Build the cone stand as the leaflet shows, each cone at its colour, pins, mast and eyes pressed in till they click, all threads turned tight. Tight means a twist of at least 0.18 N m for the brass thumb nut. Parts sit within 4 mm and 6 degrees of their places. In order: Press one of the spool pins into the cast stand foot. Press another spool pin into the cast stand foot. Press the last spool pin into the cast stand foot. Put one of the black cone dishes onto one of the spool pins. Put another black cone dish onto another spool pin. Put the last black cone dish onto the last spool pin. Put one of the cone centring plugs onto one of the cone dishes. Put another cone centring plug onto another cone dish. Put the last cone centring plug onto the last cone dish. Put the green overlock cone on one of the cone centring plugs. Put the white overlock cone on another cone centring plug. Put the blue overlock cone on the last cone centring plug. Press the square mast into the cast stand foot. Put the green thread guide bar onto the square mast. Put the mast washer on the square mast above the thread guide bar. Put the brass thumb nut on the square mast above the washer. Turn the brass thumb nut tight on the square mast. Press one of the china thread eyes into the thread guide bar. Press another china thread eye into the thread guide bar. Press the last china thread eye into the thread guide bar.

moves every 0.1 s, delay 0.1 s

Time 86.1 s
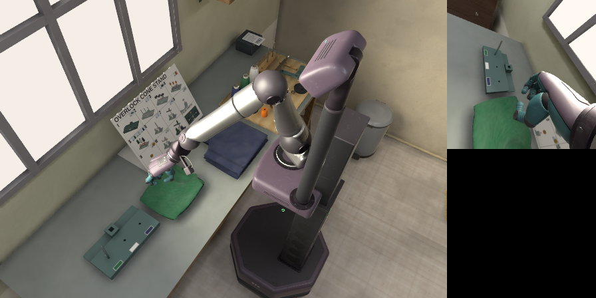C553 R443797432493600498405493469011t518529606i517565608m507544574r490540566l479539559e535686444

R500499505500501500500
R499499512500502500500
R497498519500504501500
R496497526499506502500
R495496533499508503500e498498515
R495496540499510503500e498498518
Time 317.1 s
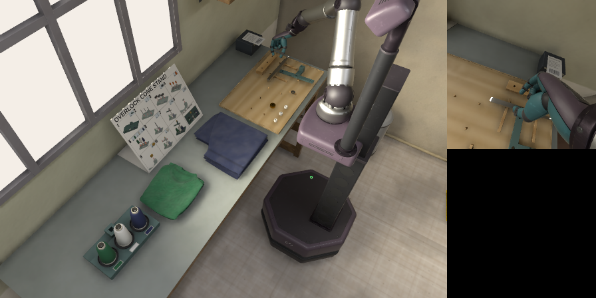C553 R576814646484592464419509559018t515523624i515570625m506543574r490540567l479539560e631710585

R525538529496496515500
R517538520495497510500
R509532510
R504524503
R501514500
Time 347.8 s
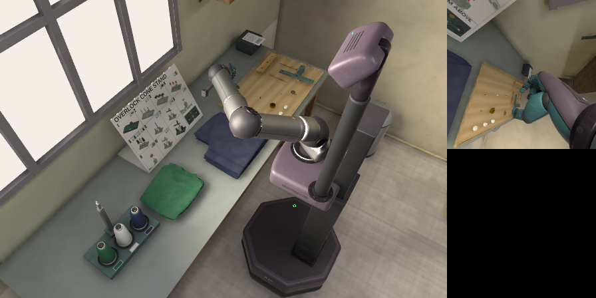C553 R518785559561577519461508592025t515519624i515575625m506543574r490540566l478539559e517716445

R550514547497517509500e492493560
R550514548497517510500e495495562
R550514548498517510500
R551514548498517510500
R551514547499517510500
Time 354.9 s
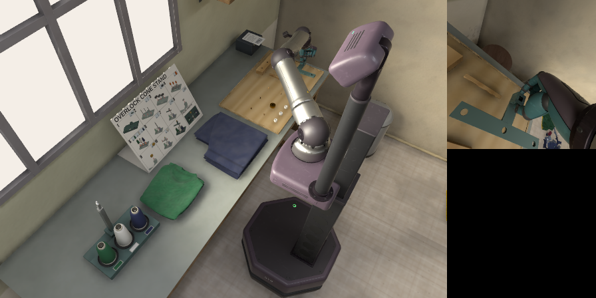C553 R611826646502599485555511583010t516529624i516565625m507544564r490541557l479541552e563748551

hold
hold
Rr500501499l500501499 B500503500
B500512500
B500526501
B499540501
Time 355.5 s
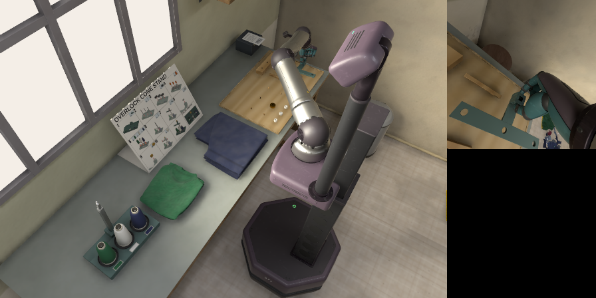C553 R609826643502599485555512583010t516529624i516565625m507545563r490543556l478542551e560748547

B499551501
B499559501
B499564501
B499566501
B499565501
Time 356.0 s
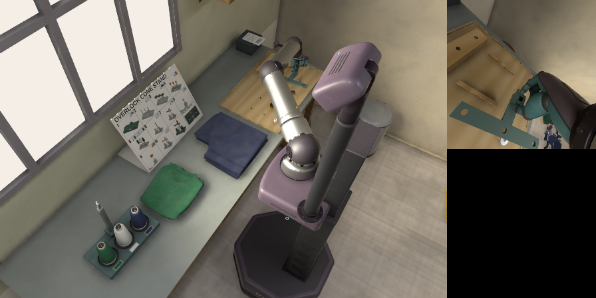C553 R593826620502599485555511583010t516529624i516565625m507545563r490543556l478542550e544748521

B500561501
B500554501
B499543501
B499531501
R501499500500500501500 B500518501
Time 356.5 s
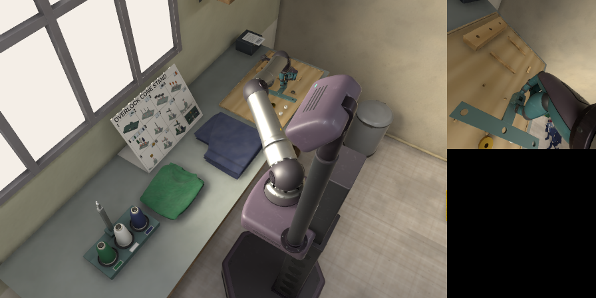C553 R578825596502599485554511583010t516529624i516565625m507545563r490543556l478542550e530748500

hold
hold
hold
R501499499
R500498498
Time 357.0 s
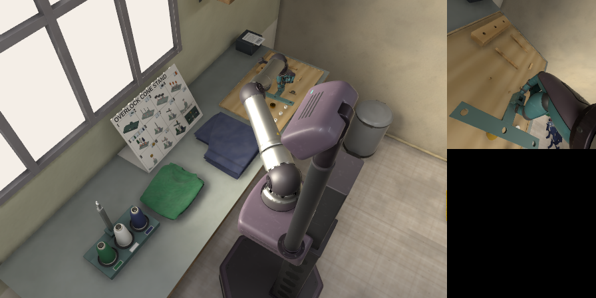C553 R576826594502599485554511583010t516529624i516565625m507545563r490543556l478542550e529748498

hold
hold
hold
R499491498500499500500
R497483495
R491472489500497500500
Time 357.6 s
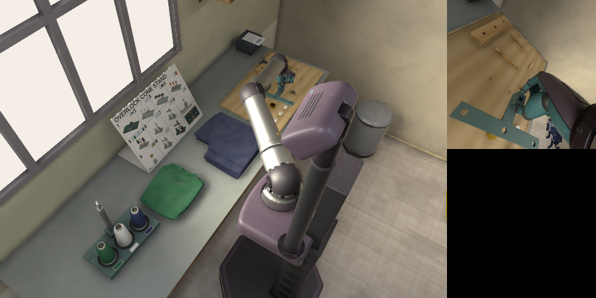C553 R576825594502599485554511583010t516529624i516565625m507545563r490543556l478542550e529746498

R484467481500496500500
R473465471500493500500
R464468461500492500500
R458474454500490501500
R455479450500488501500e467453457
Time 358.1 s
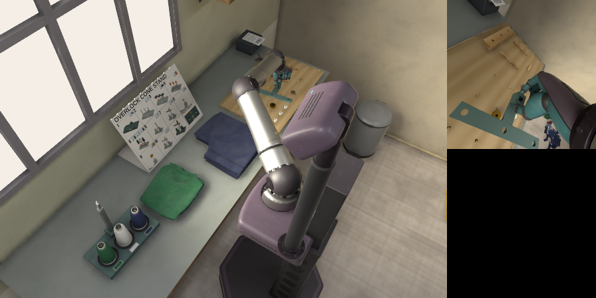C553 R566812584503599486547511588010t516529624i516565625m507545563r490543556l478542550e517728487

R454483449500486501500
R453485449500484500500
R453486449500482500500
R453486449500481500500
R453486449500479501500
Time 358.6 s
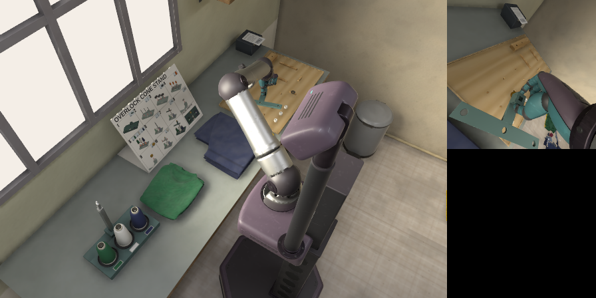C553 R544804560506599489523509597010t516529624i516565625m507545563r490543556l478542550e509708466

R453486450500478501500
R454487451500477501500
R455487451500476501500e520466458
R456488452500476501500e523470460
R457488453500476501500e525474463
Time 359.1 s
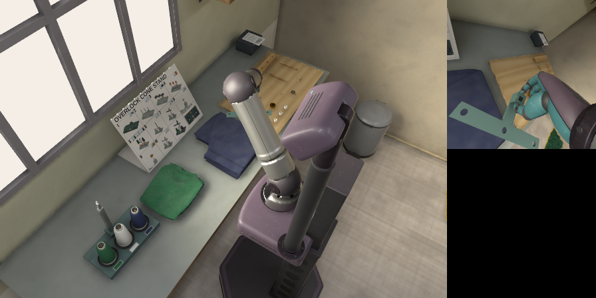C553 R526800542508599492492509599010t516529624i516565625m507545563r490543556l478542550e517691447

R458488454500476501500e526477466
R458487454500476501500e526480468
R457487453500476502500e525482470
R455487452500476502500e524485471
R454487451500477502500
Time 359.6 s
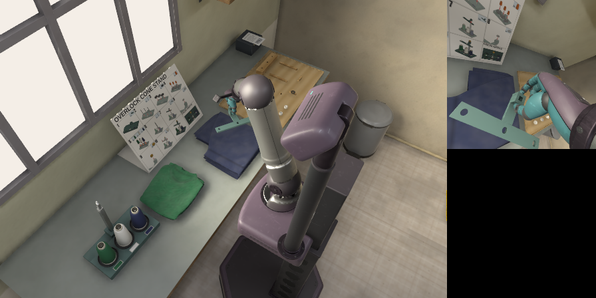C553 R507795522509600496458507590010t516529624i516565625m507545563r490543556l478542550e528683433

R454487450500479501500
R455486450500481501500
R454486450499483501500
R454486450499485502500
R454487450499487502500
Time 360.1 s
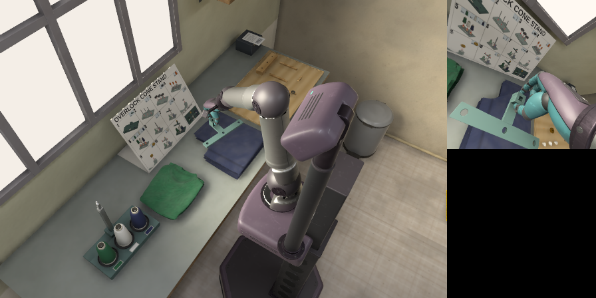C553 R487789501508600499433506574010t516529624i516565625m507545563r490543556l478542550e535679422

R454487449500490502500
R454487450500493501500
R454486450500495501500
R454486450499496501500
R454486450e493502478
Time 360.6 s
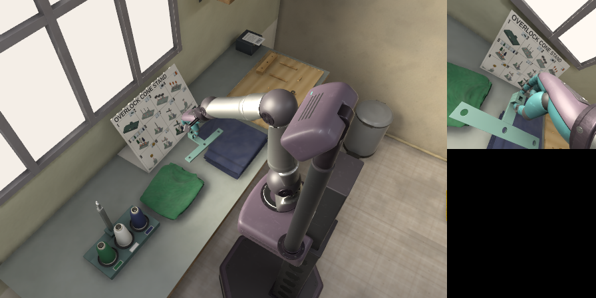C553 R467784479506600501424504565010t516529624i516565625m507545563r490543556l478542550e538678414

R454486450499499502500
R454486450
R454486450500500502500
R454486450
R454486450
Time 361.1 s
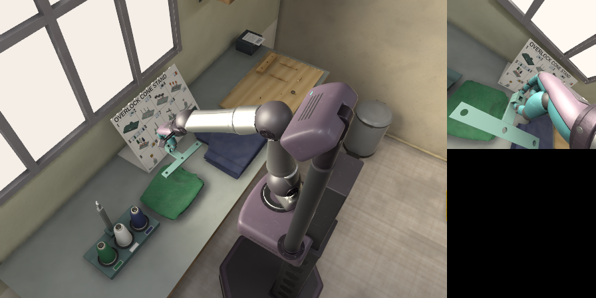C553 R444778456504600500423503564010t516529624i516565625m507545563r490543556l478542550e532681403

R454486450499499501500
R454486450
R455487450499498502500
R455487451500498502500e478516473
R455486450500496501500
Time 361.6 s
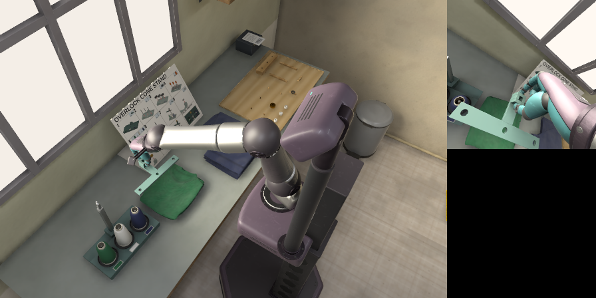C553 R424773434502600500422502562010t516529624i516565625m507545563r490543556l478542550e523686392

R454486451500496501500
R454486451499495501500
R455488452499495501500
R458490454499495501500
R462495457500495501500
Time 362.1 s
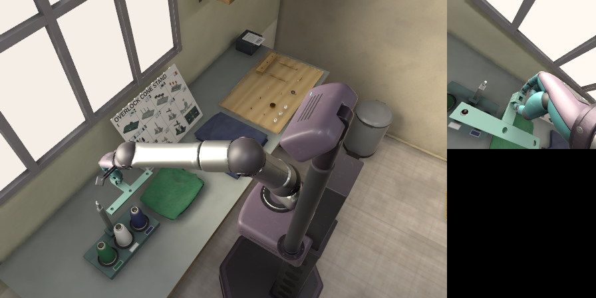C553 R405768415501600500418501557010t515529624i516565625m507545563r490543556l478542550e512694384

R469501466500495501500
R477506475
R487508485
R495508493499499500500
hold
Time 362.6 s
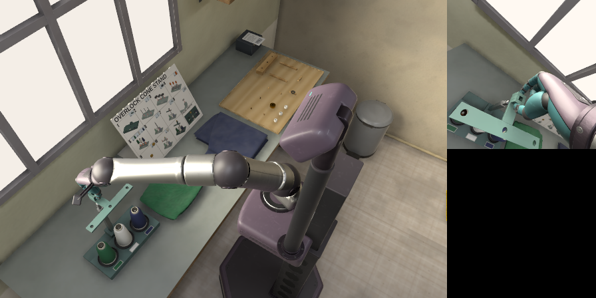C553 R393770402501600500415500553010t515529624i516565625m507545563r490543556l478542550e505700381

hold
hold
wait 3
R502499502
R503499503
hold
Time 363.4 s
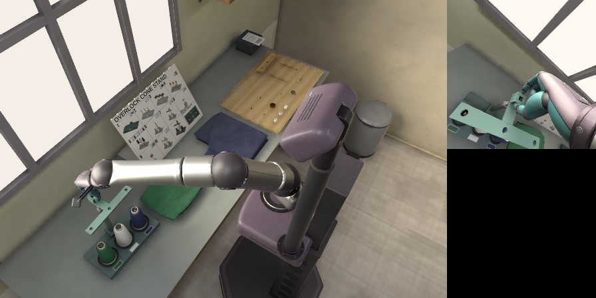C553 R394771402501600500415501553010t515529624i516565625m507545563r490543556l478542550e505700381

hold
hold
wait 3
R501500500
R501502500500500499500
R501504500500501498500
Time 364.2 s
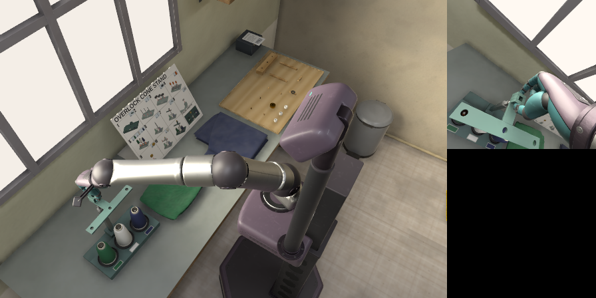C553 R394772403501600500415501553010t515529624i516565625m507545563r490543556l478542550e505700381

R501505500
R501505500
R502504500499500499500
R502504501
R502504501
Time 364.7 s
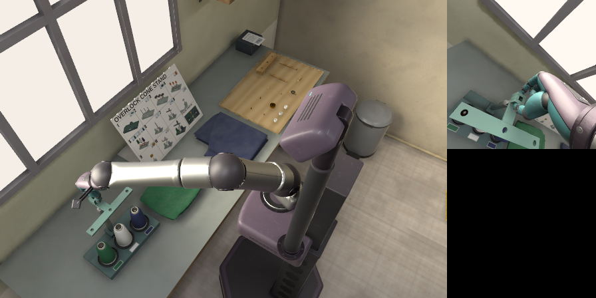C553 R394774402503600500415503553010t515529624i516565625m507545563r490543556l478542550e503701381

R502504501
R502504500
R502504500
R501505500
R501505501
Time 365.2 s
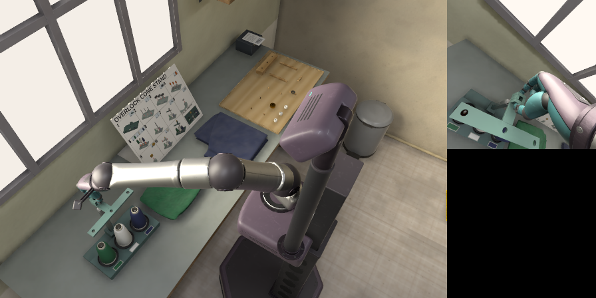C553 R394776402503600499415503553010t515529624i516565625m507545563r490543556l478542550e503702381

R501506501
R502506501
R502506500
R502505500
R502505500
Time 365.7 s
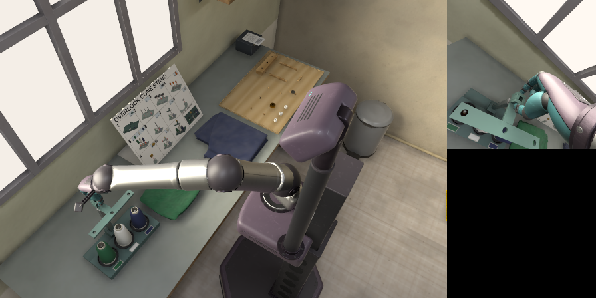C553 R394780403503600499415503553010t515529624i516565625m507545563r490543556l478542550e502703381

R502505500
R502506500t503518494r500501500
R501506500
R501506500
R501506500
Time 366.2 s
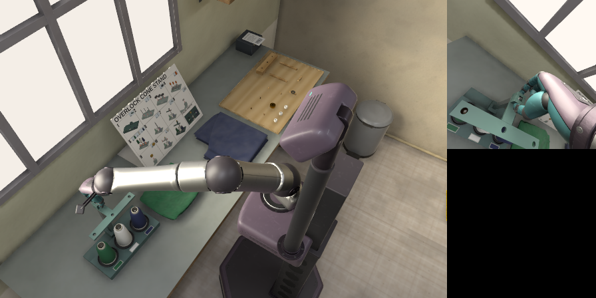C553 R394783402503600499415503553010t516529624i516565625m507545563r490543556l478542550e501704380

R502506500
R502506500
R502506500
R502504501
R502502502
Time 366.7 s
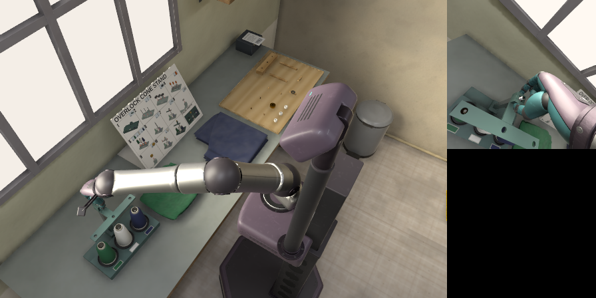C553 R394786403503600499415503553010t516529624i516565625m507545563r490543556l478542550e501704380

hold
R503500502
Rt500518494
hold
hold
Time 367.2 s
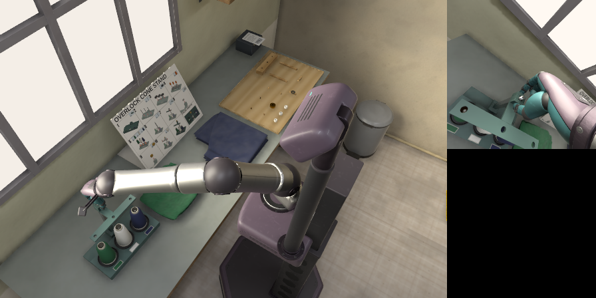C553 R394786403503600499415503553010t517529624i516565625m507545563r490543556l478542550e501704380

Rt500510498i501491498
R502499501t500501500i500499500
R502498501t500498500i500502500
Rt500496500i500504500
R501496501t499494500i500505500m500499502r500499502l500499501
R501495500t499494500i500505500m500499506r500498503l500499503
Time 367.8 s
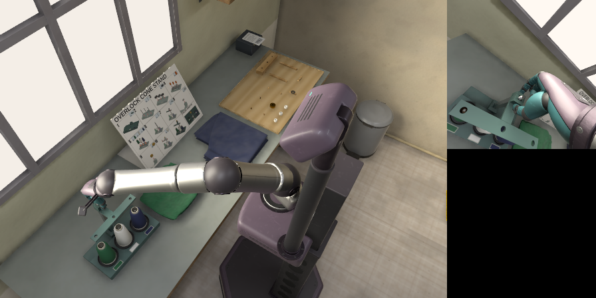C553 R394785403503600499415503553018t517524624i516570625m507544564r490543557l478541551e501704380

R501493500t499497500i500502500m499500507r500498507l501498506
R501493500t499499500m499500506r500500504l500499504
Ri499500500m500500506r500499503
Rm500500502r500500502l500500502
Rm500500502
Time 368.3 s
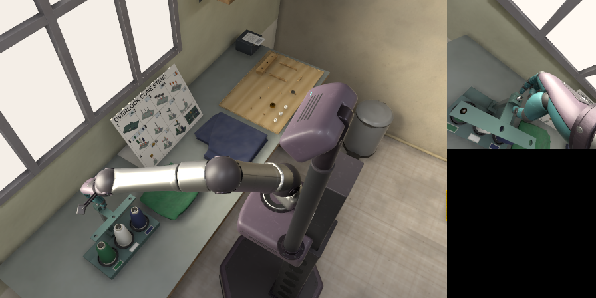C553 R394784403503600499415503553021t516522624i515572625m506544573r490541564l478540557e501704380

Rm500500502r500500502
R502499500m500500502r500500502l501500502
hold
Rt500496501i500505501
Rt499486502i499516502l500499501
Rt500475500i500525500r500499500
Rt500472498i501524498r500499501
